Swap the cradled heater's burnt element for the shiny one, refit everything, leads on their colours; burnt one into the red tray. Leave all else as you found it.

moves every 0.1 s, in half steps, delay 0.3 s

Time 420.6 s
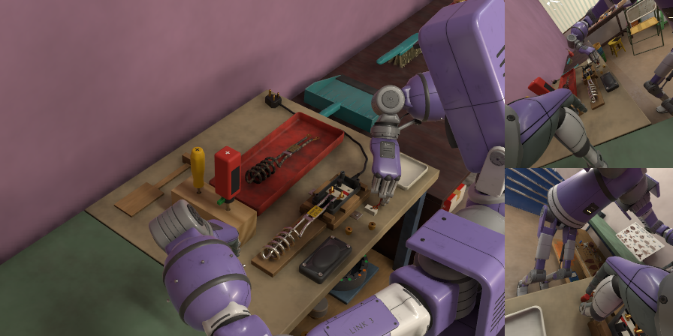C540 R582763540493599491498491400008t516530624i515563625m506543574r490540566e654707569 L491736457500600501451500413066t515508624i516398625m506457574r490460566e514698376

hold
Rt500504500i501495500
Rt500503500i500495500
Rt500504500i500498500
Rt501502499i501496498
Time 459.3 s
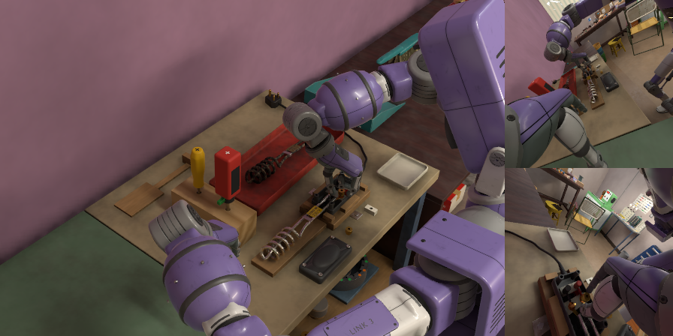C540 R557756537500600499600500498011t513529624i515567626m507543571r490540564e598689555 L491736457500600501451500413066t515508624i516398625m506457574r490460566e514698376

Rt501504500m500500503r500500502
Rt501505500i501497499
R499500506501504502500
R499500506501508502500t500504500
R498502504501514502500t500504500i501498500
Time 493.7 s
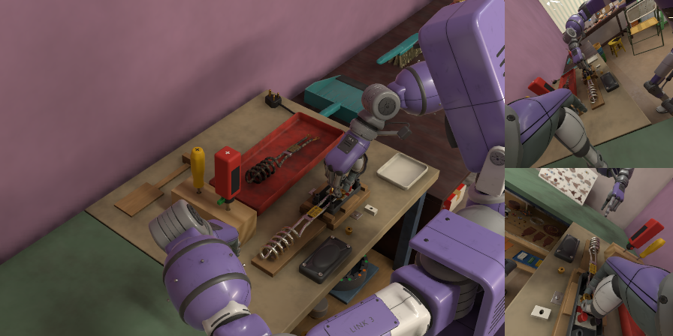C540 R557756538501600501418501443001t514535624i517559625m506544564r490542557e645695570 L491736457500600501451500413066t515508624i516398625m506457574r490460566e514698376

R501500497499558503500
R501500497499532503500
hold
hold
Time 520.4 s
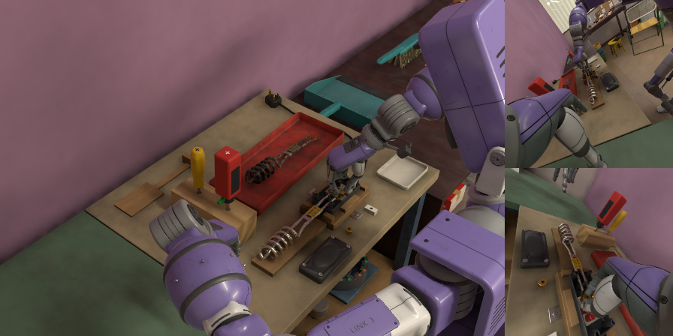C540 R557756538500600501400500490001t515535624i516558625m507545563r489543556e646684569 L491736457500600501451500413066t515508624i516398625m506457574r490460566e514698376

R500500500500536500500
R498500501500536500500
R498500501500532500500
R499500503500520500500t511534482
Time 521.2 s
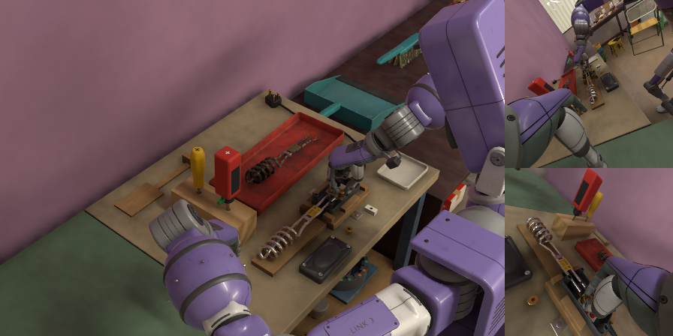C540 R557756538499600500404499529000t511536623i517558625m507545563r489543555e643687569 L491736457500600501451500413066t515508624i516398625m506457574r490460566e514698376

Rt499500500i500499500
Rt500499500i500501500
Rt500499500i500502500
Rt500498500i500502500
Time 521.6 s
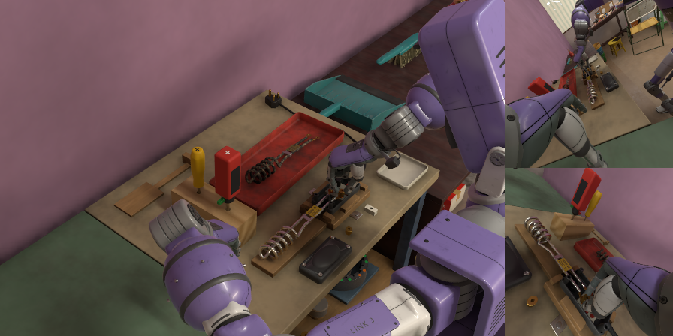C540 R557756538499600500405499530001t512535623i516558625m507545563r489543555e642687569 L491736457500600501451500413066t515508624i516398625m506457574r490460566e514698376

Rt500498500i500502500
Rt500496500i500504500
Rt500495500i500502500
hold
Rt501496500i500499500
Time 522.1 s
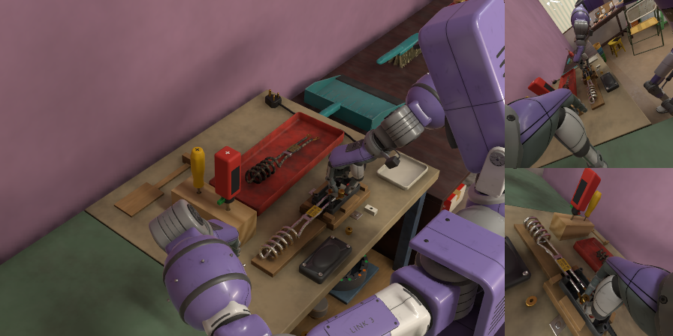C540 R557756538500600500405499530004t511533623i516561625m507545563r489543555e643687569 L491736457500600501451500413066t515508624i516398625m506457574r490460566e514698376

hold
Rt500499500
Rt500502500
R502498499
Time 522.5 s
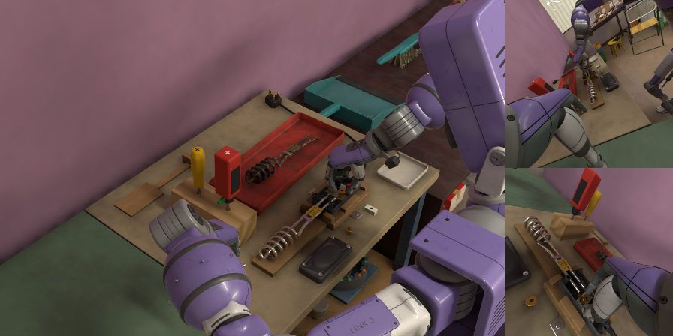C540 R557756538500600500405500530010t511529623i516563625m507545563r489543555e642687569 L491736457500600501451500413066t515508624i516398625m506457574r490460566e514698376

R502496499500482500500e508492497
R500498500499450498500t501500501m500500502r500499503e522476497
R500500500499428498500t502499501i500501500m500499505r500499505
R500500500500428500500i499502500m500499504r500499505e508474494
R498498501499434503500t502500500m500499507r500499505
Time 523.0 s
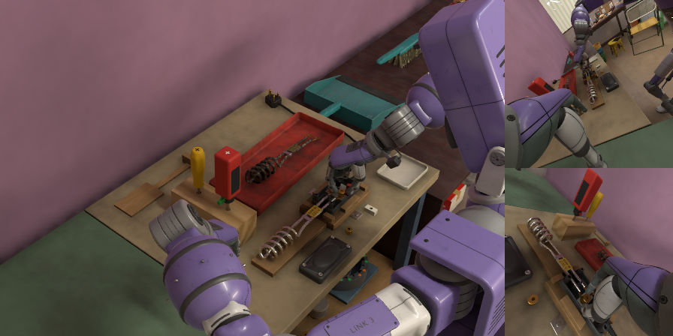C540 R557756538500600500403500525009t512530623i516563625m507545563r489543555e643686569 L491736457500600501451500413066t515508624i516398625m506457574r490460566e514698376

R497498502501436502500t501500500r501499505e501522504
R498500501500432500500m500500505r501499504e498562511
R502502499500424500500r500499503e490578510
R503500501498416501500m499500502r500499502
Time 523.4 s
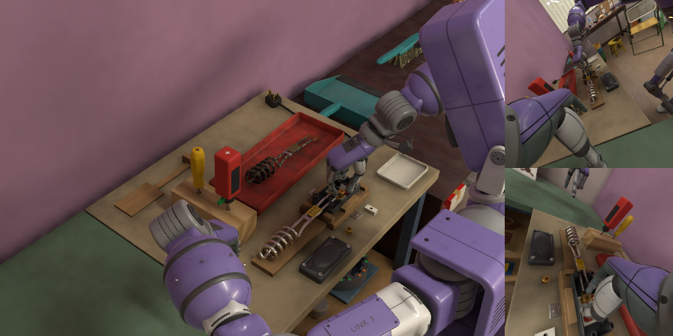C540 R557756538500600500403500474010t514529624i515565625m507543568r489542561e646681568 L491736457500600501451500413066t515508624i516398625m506457574r490460566e515698376

R501500502500408500500
R499502498500406500500t500498501
R499504498498440501500
R500504500500478500500
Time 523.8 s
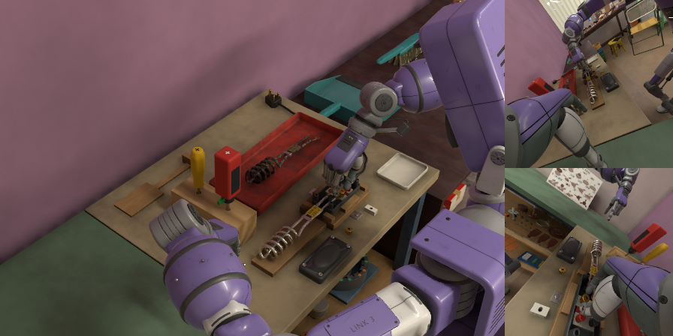C540 R557755538500600500431500427008t515531624i515565625m507543573r490540565e643694570 L491736457500600501451500413066t515508624i516398625m506457574r490460566e515697376

hold
hold
hold
Rt500504499i500498500
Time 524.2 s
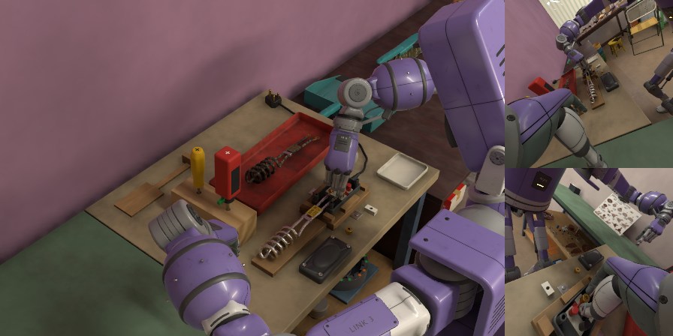C540 R557756538500600500470500405010t515529625i515565625m506543574r490540566e633699569 L491736457500600501451500413066t515508624i516398625m506457574r490460566e514697376

Rt500506499i500496500
Rt500506500m500501501
Ri500496500
Rt500498500i500495500
Rt501505498i501494498
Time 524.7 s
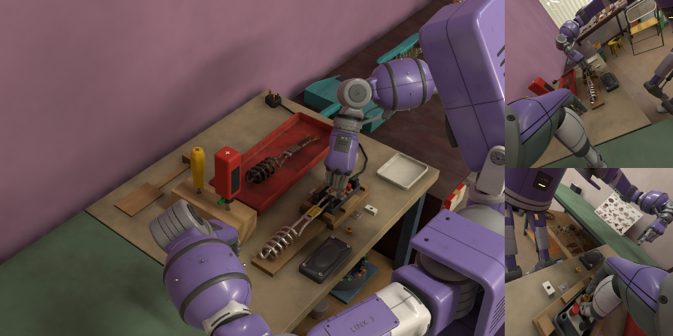C540 R557756538500600500470500405007t515531624i515564625m506543574r490540566e633698569 L491736457500600501451500413066t515508624i516398625m506457574r490460566e515697376

Rt502517494i503484494m500500497r500501498
Rt503528489i505475488r500500497
Rt503529487i505473487m500500497
Rt504529487i505473487m500500497r500500497
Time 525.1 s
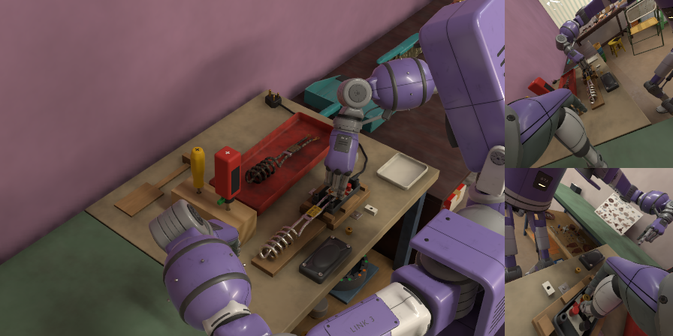C540 R557756538500600500470500405004t515533624i515560626m506544575r490540566e633698569 L491736457500600501451500413066t515508624i516398625m506457574r490460566e515697376

Rm500500497r500500497
R500500500500502500500m500500497
Rm500500497r500500497
hold
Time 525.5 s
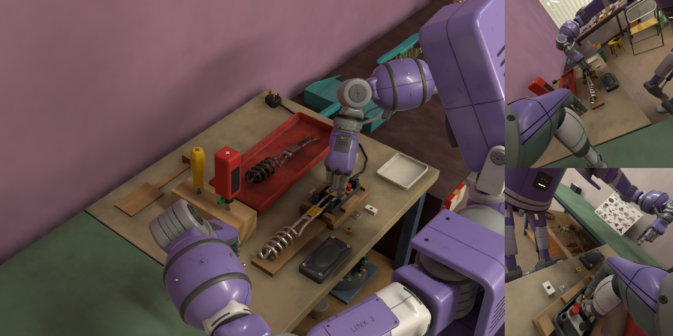C540 R557756538500600500470500405001t515536624i516559625m506544571r490540563e633698569 L491736457500600501451500413066t515508624i516398625m506457574r490460566e515697376

R500500500500502500500m500500497r500501497
R500500500500506500500
R500498500500510500500m500500497r500501498
R500498500500518500500e516490501
